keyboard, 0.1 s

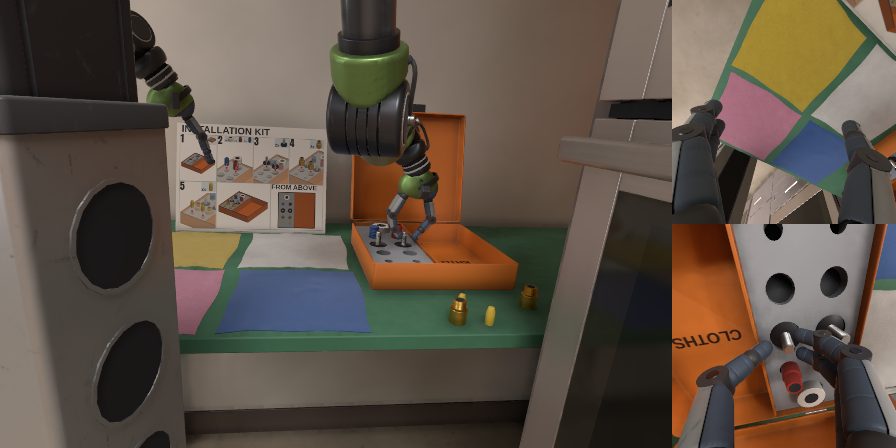R 180 262 875, -12 99 1, -99 -12 -8, 25, tips 0 -21 146, 12 20 146, -12 20 146. L -336 110 828, 0 100 0, 83 0 56, 126, tips 0 75 145, 12 -74 147, -12 -74 147. Base. Camera 343, 1 27 96, 100 -5 0

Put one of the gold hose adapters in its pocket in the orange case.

R> r5
